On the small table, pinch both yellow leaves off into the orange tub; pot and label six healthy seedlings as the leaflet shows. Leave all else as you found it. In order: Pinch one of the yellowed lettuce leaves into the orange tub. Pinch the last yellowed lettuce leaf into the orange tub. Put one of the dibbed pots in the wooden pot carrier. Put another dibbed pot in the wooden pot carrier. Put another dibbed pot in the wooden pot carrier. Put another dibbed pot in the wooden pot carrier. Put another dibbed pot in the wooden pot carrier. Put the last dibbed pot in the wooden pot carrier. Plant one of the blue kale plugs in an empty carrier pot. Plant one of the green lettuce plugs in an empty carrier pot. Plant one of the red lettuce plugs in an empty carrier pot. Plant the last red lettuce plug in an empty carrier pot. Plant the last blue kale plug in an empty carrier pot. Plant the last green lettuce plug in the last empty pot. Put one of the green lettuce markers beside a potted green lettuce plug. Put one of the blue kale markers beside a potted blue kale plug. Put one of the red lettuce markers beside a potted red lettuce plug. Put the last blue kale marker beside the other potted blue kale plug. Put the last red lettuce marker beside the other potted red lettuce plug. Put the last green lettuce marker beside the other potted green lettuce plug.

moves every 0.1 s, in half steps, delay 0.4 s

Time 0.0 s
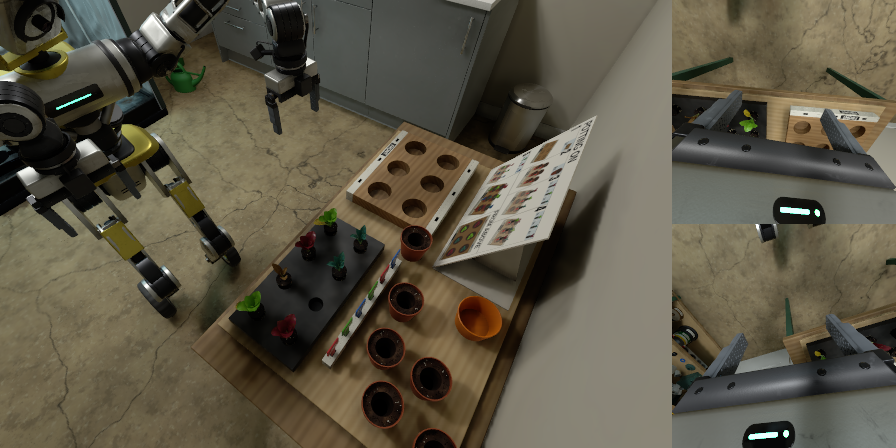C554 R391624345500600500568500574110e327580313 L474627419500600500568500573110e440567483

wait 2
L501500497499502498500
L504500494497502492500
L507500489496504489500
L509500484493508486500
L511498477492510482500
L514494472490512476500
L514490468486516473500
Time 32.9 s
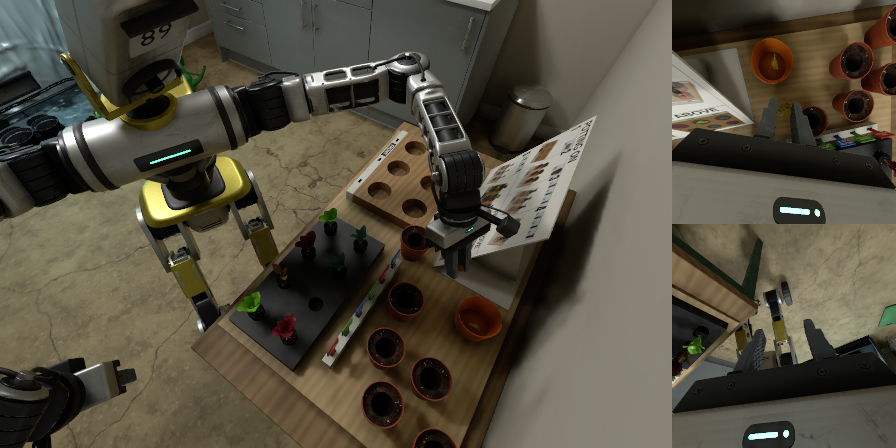C554 R407648277486594531409500458054e348583285 L562649325525591469422500437019e535597413

L502526490497496497500
hold
hold
L499500498
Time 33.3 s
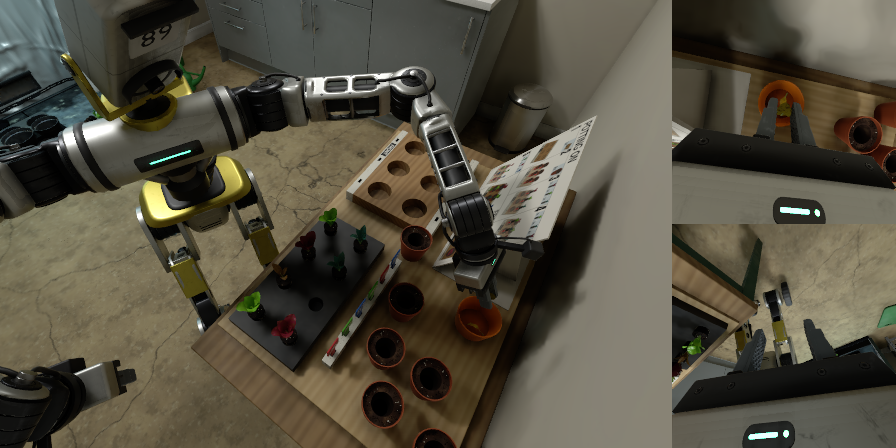C554 R407648277486594531409500458054e348583285 L574659317541587471442500418019e536599402

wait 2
L502520499
L504542499
L506560498
L506566495e499518480
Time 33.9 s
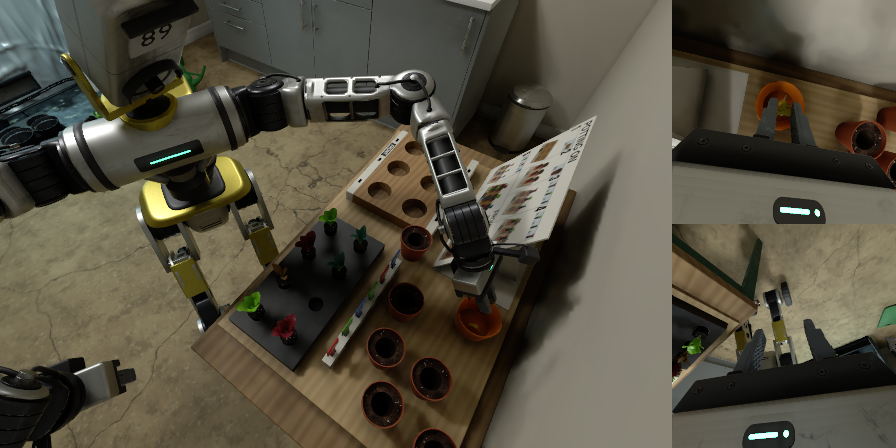C554 R407648277486594531409500458054e348583285 L574660316541586471443500418019e536600401

L506562495e498512478
L505548496e499516486
L502526499e499512493
Re504492502 L501508502500500500517
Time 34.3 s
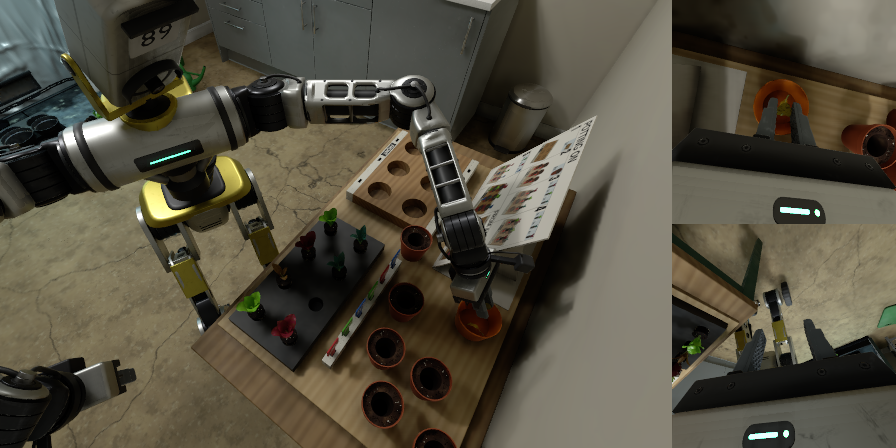C554 R407648277486594531409500458054e348583285 L575670316541587471443500418019e536603398

hold
L500500500
hold
hold
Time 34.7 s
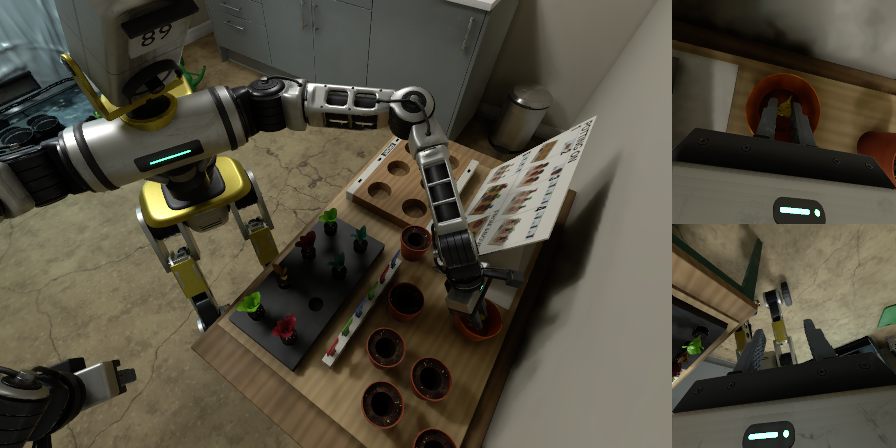C554 R407649277486594531409500458054e348582285 L576679315541586471443500418019e536605396

hold
hold
hold
hold
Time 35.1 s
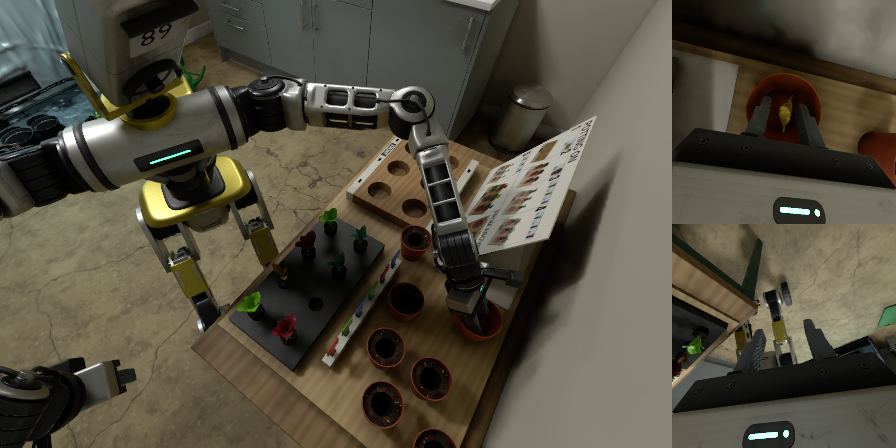C554 R407648277486594531409500458054e349582285 L576679315541587471443500418036e536605396

hold
hold
L498486501
L497470503
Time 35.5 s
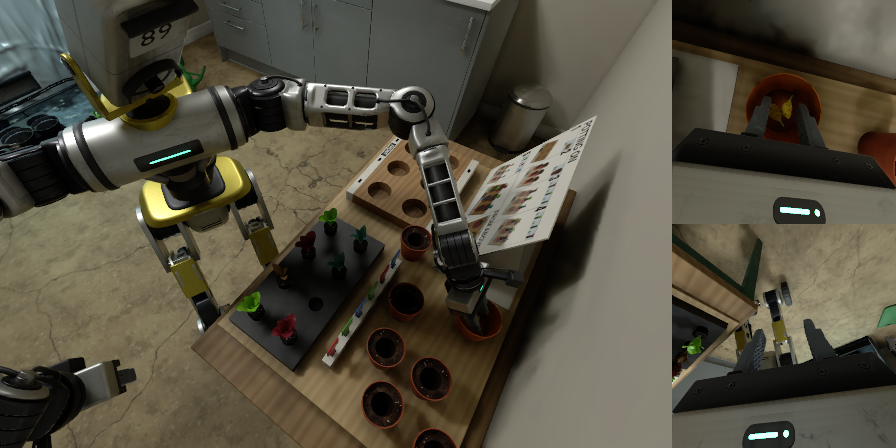C554 R407648277486594531409500458054e349582285 L576678315541587471443500418036e536605396

L494450505
L488438505501500502500
L474442490504500505500
L459452472505500509500
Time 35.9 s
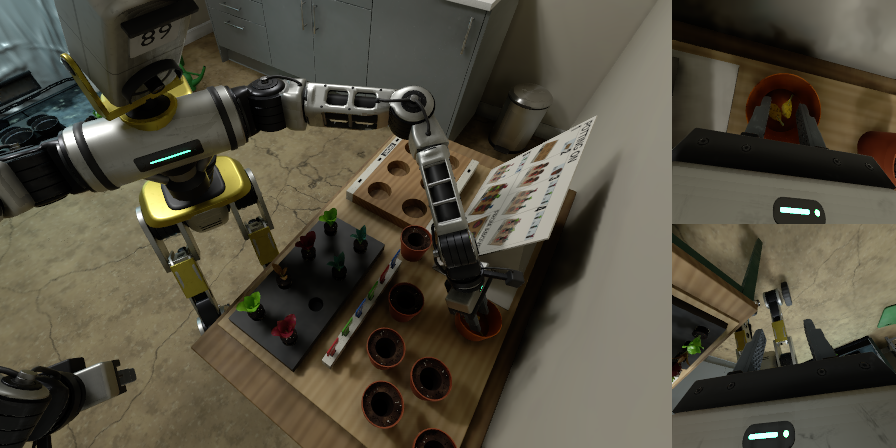C554 R407648277486594531409500458054e349582285 L575676315541586471442500418036e536604397

L442466455507502512500
L433476444511500514540
L429484439514500517540
L428484438512500518536
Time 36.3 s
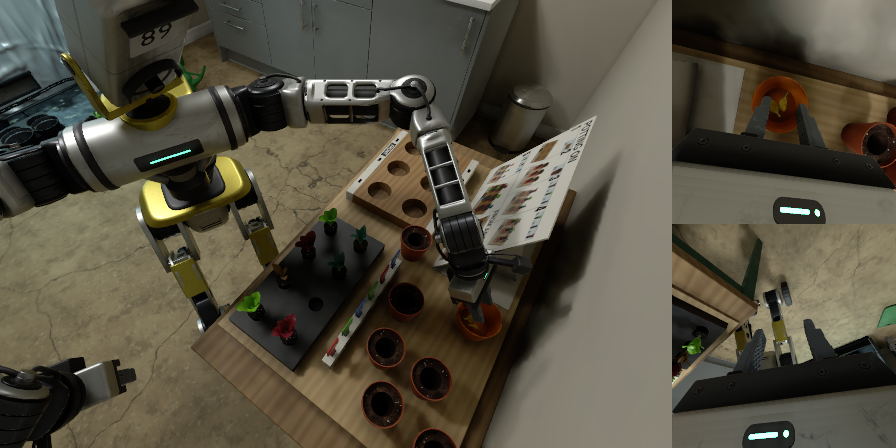C554 R407648277486594531409500458054e348582285 L571664314539588473443500418036e535600397

L429482439509500514500e468484427
L432482440506500508500
L442496442505500506500
L452518449505500506500
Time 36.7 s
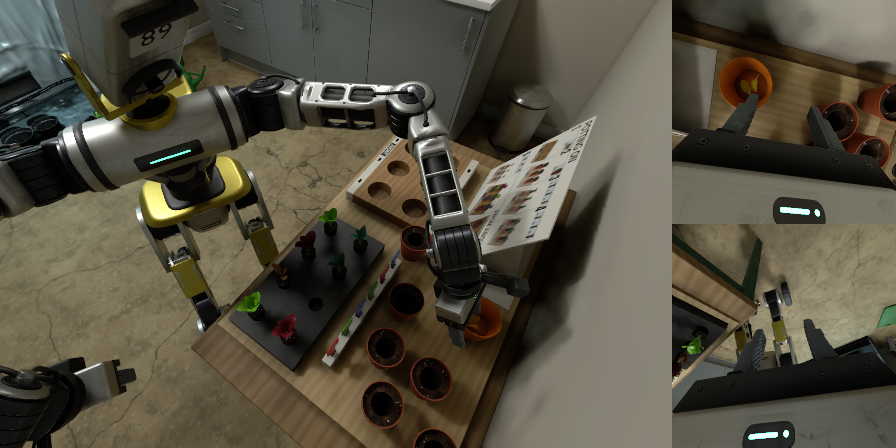C554 R407648277486594531409500458054e349582285 L557659302528594480442500418089e531597381

L476530465
L493530482
L502518493
hold
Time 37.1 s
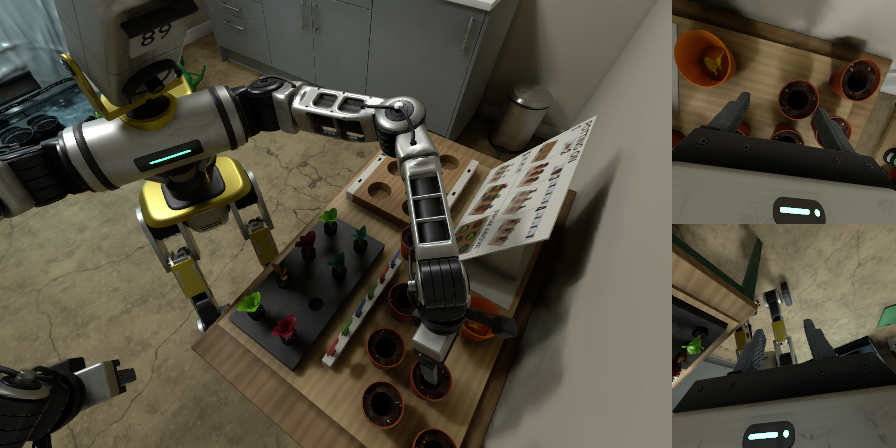C554 R407648277486594531409500458054e349582285 L543657288522596485442500418090e524597367

L500500500
hold
hold
L504514499
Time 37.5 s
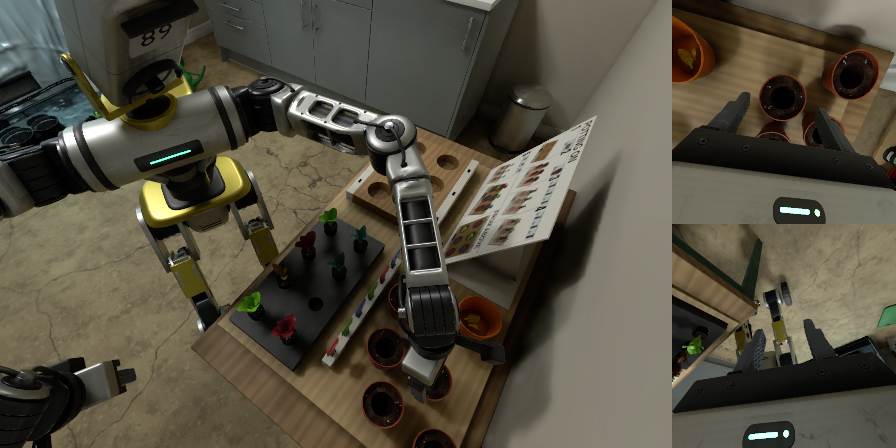C554 R407648277486594531409500458054e349582285 L542662285521597485442500418090e522599364

L506528498
L506540498
L507544496
L506542495
